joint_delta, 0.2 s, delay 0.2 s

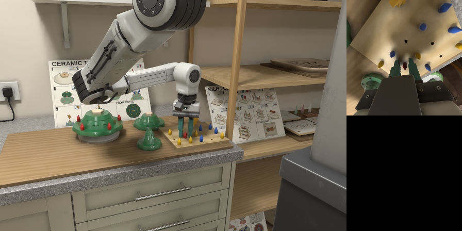R joints -22 54 96 106 -54 -94 -43, 620 -253 43, 0 0 -100, -65 -76 0, 25. Torso joints 593. Base. Camera -157 291 450, 80 -50 -34, -52 -85 2

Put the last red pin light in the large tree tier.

R500499501500502500500494 B500500500
